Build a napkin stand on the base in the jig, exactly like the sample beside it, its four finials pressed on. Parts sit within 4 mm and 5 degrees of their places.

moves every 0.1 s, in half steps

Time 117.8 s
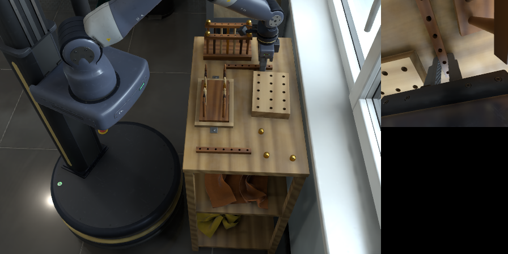C554 R556746495500600500508500600016e493634478

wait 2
R498496499
R498494499
R498490499500498500500
R498474499500484500500
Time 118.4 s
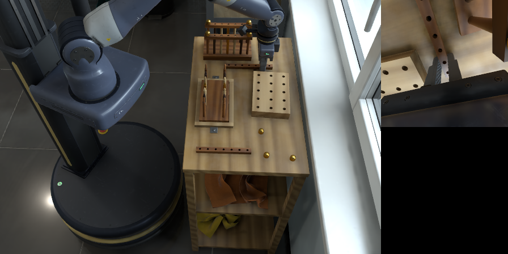C554 R556745495500600500508500600015e493633478

R498454499500470500500
R498434499500462500500
R498420499500462500500
R498412499500462500500
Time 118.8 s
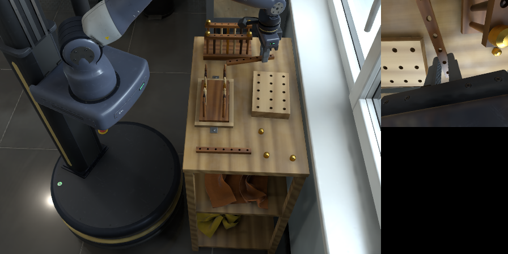C554 R556732495500600500482500598015e489626477

R495414497500462500500
R480422491500462500500
R463430481500462500500
R443454470499462502500
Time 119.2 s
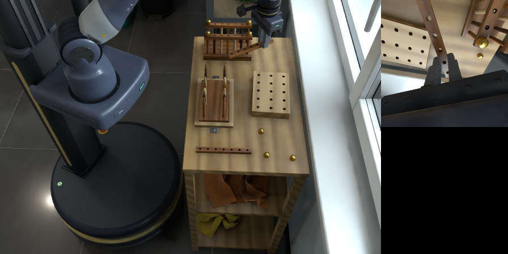C554 R552716493501600500455500589015e481615474

R429478463499462502500
R424492461500464500500
R422496460500462500500
R424498461499462502500
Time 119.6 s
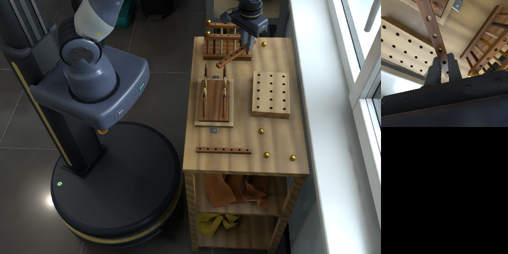C554 R536713485501600500431500573015e470604469

R424498461499462502500
R424496461500462500500
R424496461500464500500
R424498461499464502500
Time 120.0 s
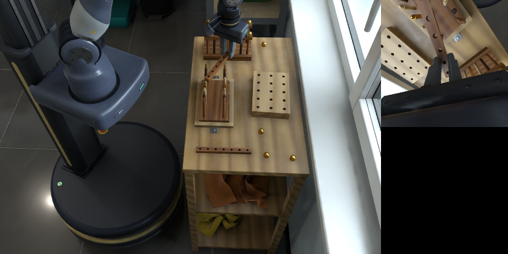C554 R522713477500600500415500553015e459597464

R425500461499462502500
R436502466500462500500
R449506472500462500500
R466510482500462500500
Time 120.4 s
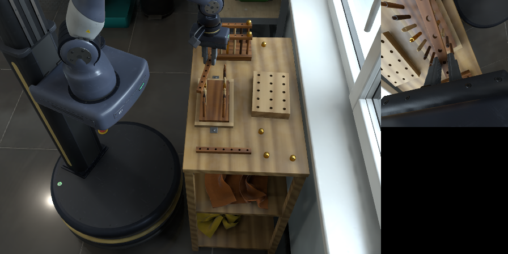C554 R506714469500600500403500524015e451592461

R483510490500464500500
R494506495500478500500
hold
hold
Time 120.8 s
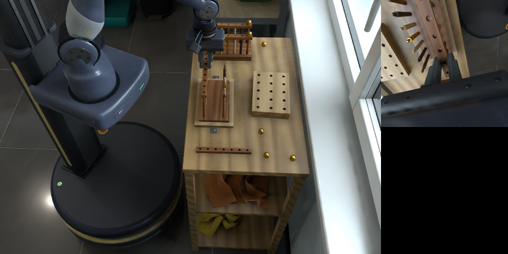C554 R504715468500600500400500507015e450592461

hold
R500508500
R497518501
R498526499
